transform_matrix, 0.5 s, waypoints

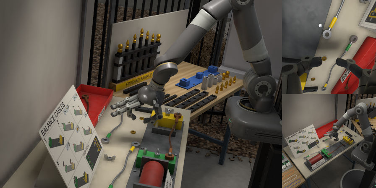R 540 54 940, 27 -8 -96, 95 21 25, 34, tips 0 -30 158, 30 124 157, 0 28 160, -30 122 159. Camera 548 1756 1751, 0 -93 -38, -99 -5 13
matrix: -0.176 0.946 0.272 0.540 0.975 0.206 -0.085 0.054 -0.136 0.250 -0.959 0.940; gripper: 0.034; thumb: 0.000 -0.030 0.158; index: 0.030 0.124 0.157; middle: 0.000 0.028 0.160; ring: -0.030 0.122 0.159

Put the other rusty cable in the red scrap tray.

matrix: 0.084 0.981 0.176 0.410 0.996 -0.081 -0.023 0.209 -0.008 0.177 -0.984 0.946; thumb: 0.000 -0.029 0.158; middle: 0.000 0.029 0.160; ring: -0.030 0.125 0.157
